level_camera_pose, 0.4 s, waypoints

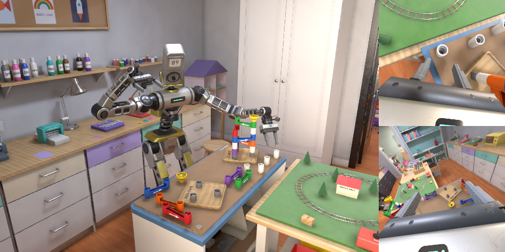R -207 294 1571, 61 29 -74, -78 5 -62, 110. L 509 688 1729, 15 86 -49, -94 -2 -33, 54. Base. Camera 780, -1 31 95, 100 2 0
R448574643561529426422505438110 L627672682515586451406498467054 B500500500

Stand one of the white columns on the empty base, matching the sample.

L630674678516589457407500464054
